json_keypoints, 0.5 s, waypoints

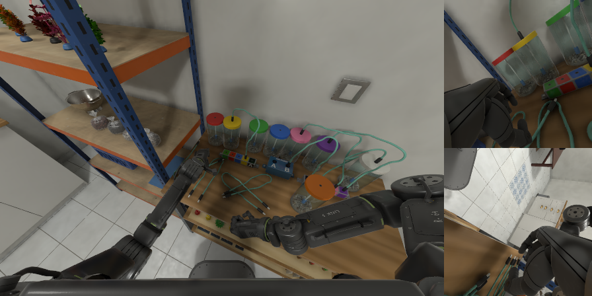R 300 -62 93, 77 26 -58, -48 84 -26, 16, tips 14 20 90, 14 59 91, 6 37 62, -8 34 56, -18 33 50. L 564 65 89, 32 -16 -93, -94 4 -33, 15, tips 14 -20 90, 14 -59 92, 6 -37 62, -8 -34 55, -18 -33 50. Base. Head 0 49. Camera 131 -1 672, 66 0 -75, 0 -100 0
{"right": {"points": [207.6, -93.5, 162.4, 308.5, -76.8, 97.2, 291.4, -47.0, 87.9], "thumb": [13.8, 19.8, 90.4], "index": [14.0, 59.3, 91.2], "middle": [5.7, 36.7, 62.4], "ring": [-8.2, 33.6, 55.8], "little": [-18.2, 33.0, 49.9]}, "left": {"points": [525.8, 84.1, 200.7, 547.6, 66.1, 82.8, 580.9, 64.8, 94.4], "thumb": [14.0, -20.0, 90.5], "index": [13.9, -59.3, 91.7], "middle": [5.5, -36.5, 62.1], "ring": [-8.2, -34.1, 55.1], "little": [-18.1, -32.7, 50.3]}, "base": [0.0, 0.0, 0.000], "head": [-0.001, 0.849]}

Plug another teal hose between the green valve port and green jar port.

{"right": {"points": [207.7, -93.2, 161.3, 308.7, -76.6, 96.2, 291.3, -46.4, 86.8], "thumb": [14.1, 19.0, 90.7], "index": [13.7, 59.9, 91.3], "middle": [5.7, 36.7, 62.5], "little": [-17.2, 32.3, 50.0]}, "left": {"points": [575.5, 85.8, 137.1, 585.5, 30.2, 29.7, 616.9, 47.0, 29.8], "thumb": [14.0, -21.0, 90.5], "index": [13.9, -57.7, 91.7], "middle": [5.5, -36.4, 61.9], "ring": [-8.3, -34.3, 55.1], "little": [-18.1, -32.7, 50.8]}, "base": [-0.1, -0.2, 0.000], "head": [0.001, 0.848]}
